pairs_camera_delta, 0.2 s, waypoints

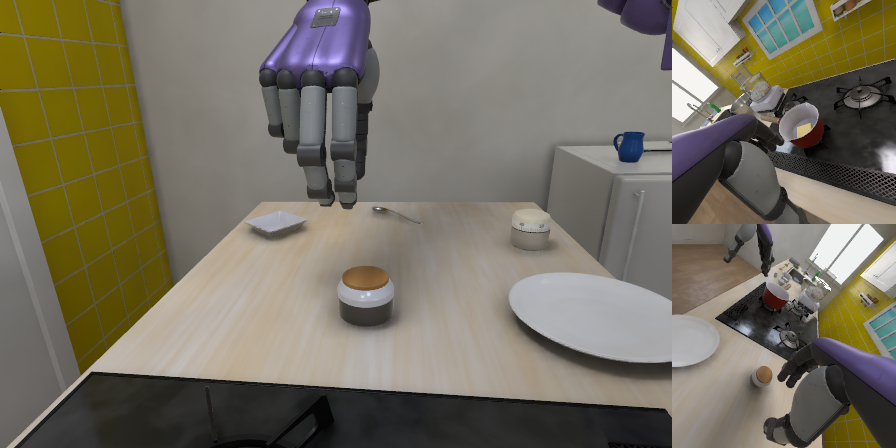R 15 -67 589, 6 91 41, -27 41 -87, 83, tips 27 27 218, 41 136 219, 11 136 219, -17 71 115, -37 68 104. L 285 99 68, 4 94 34, 79 -23 56, 168, tips 26 19 216, 37 -182 218, 7 -183 219, -22 -184 213, -49 -181 180. Camera 301, -4 -94 -34

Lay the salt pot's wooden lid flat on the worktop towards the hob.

R: position x=+8 y=+32 z=-27 rotation rx=-2.2 ry=-3.8 rz=-1.1 grip=+1 thumb thumb_x=+0 thumb_y=+0 thumb_z=+0 index index_x=+0 index_y=+0 index_z=+0 middle middle_x=+0 middle_y=+0 middle_z=+0 ring ring_x=+0 ring_y=-1 ring_z=+0 little little_x=+1 little_y=+1 little_z=+0 | L: position x=+0 y=+0 z=+0 rotation rx=+0.1 ry=+0.1 rz=-0.1
